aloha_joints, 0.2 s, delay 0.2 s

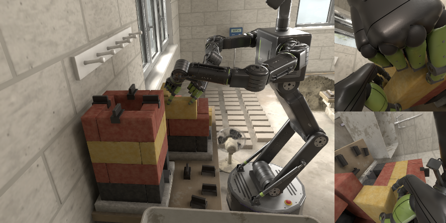R joints 91 -12 -91 69 52 -53 5, 534 243 330, 58 -11 -81, 20 98 2, 37, tips 16 12 125, 14 83 126, 6 45 63, -10 43 56, -22 42 50. L joints 84 39 -73 60 115 -70 -95, 636 219 330, 45 -8 -89, 19 98 0, 40, tips 15 -8 125, 17 -80 126, 6 -45 63, -10 -43 56, -22 -42 51. Torso joints 461. Base. Camera 659 1339 813, 0 -90 -44, -100 4 -7
[1.459, 0.689, -1.281, 1.039, 1.998, -1.227, -1.663, 0.41, 0.015, -0.008, 0.125, 0.017, -0.080, 0.126, 0.006, -0.045, 0.063, -0.010, -0.043, 0.056, -0.022, -0.042, 0.051, 1.582, -0.217, -1.595, 1.206, 0.906, -0.926, 0.083, 0.39, 0.016, 0.012, 0.125, 0.014, 0.083, 0.126, 0.006, 0.045, 0.063, -0.010, 0.043, 0.056, -0.022, 0.042, 0.050, 0.461, 0.000, 0.000, 0.000]

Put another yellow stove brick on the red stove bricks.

[1.456, 0.687, -1.283, 1.034, 1.998, -1.229, -1.665, 0.47, 0.015, -0.005, 0.125, 0.016, -0.087, 0.126, 0.006, -0.044, 0.073, -0.010, -0.041, 0.063, -0.021, -0.041, 0.055, 1.580, -0.220, -1.596, 1.200, 0.908, -0.925, 0.080, 0.46, 0.015, 0.006, 0.124, 0.015, 0.087, 0.126, 0.006, 0.043, 0.072, -0.010, 0.041, 0.062, -0.021, 0.040, 0.055, 0.461, 0.000, 0.000, 0.000]
